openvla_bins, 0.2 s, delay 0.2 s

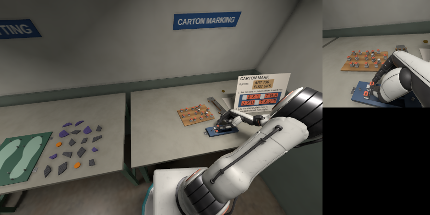R 409 123 793, -65 60 48, -12 -70 71, 0, tips 21 50 176, 23 80 178, 9 64 89, -14 60 80, -31 59 72. Base. Camera 729, 0 -67 -74

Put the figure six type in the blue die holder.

129 130 130 128 128 128 0 128 128 128 128 128 128 128 128 128 128 128 128 128 128 128 128 128 128
